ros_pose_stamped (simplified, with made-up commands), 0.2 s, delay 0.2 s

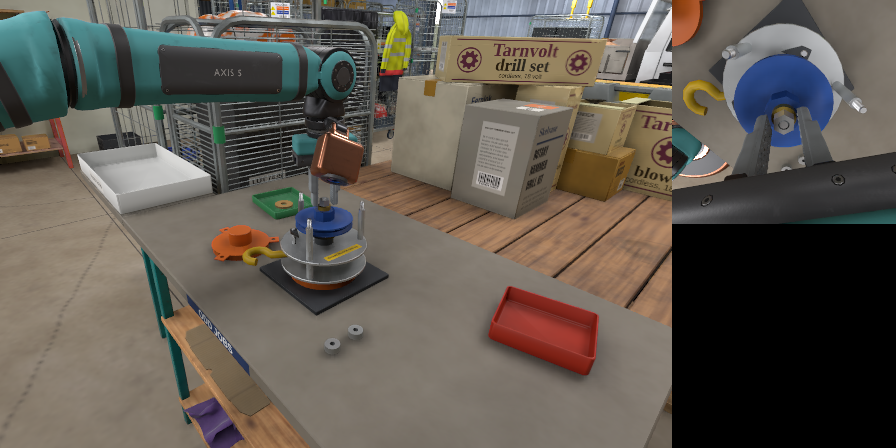R 712 5 174, 1 0 -100, 90 -43 0, 27. Base. Camera 260 -521 454, 61 66 -43, 74 -67 2
pose: {position: {x: 0.7123, y: 0.0049, z: 0.1739}, orientation: {x: 0.846, y: 0.534, z: 0.002, w: 0.001}}
gripper: {position: 0.0274}
base: {forward: 0.0000, left: 0.0000, turn_left: 0.000}

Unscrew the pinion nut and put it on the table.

pose: {position: {x: 0.7126, y: 0.0047, z: 0.1743}, orientation: {x: 0.888, y: 0.459, z: -0.001, w: 0.000}}
gripper: {position: 0.0093}
base: {forward: -0.0001, left: 0.0000, turn_left: 0.000}
